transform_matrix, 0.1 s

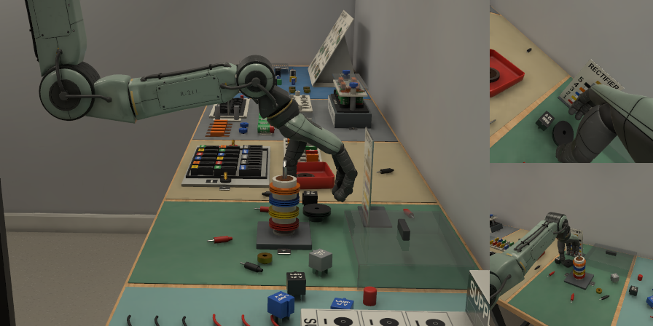R 575 -16 62, 0 0 -100, 100 -1 0, 67, tips 20 13 149, 28 99 150, 5 99 150, -16 100 146. Camera 320 -1326 515, 8 95 -29, 100 -9 0
matrix: 0.010 1.000 -0.003 0.575 1.000 -0.010 0.000 -0.016 0.000 -0.003 -1.000 0.062; gripper: 0.067; thumb: 0.020 0.013 0.149; index: 0.028 0.099 0.150; middle: 0.005 0.099 0.150; ring: -0.016 0.100 0.146

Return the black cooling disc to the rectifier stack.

matrix: 0.009 1.000 0.001 0.574 1.000 -0.009 0.000 -0.017 0.000 0.001 -1.000 0.057; index: 0.027 0.100 0.150
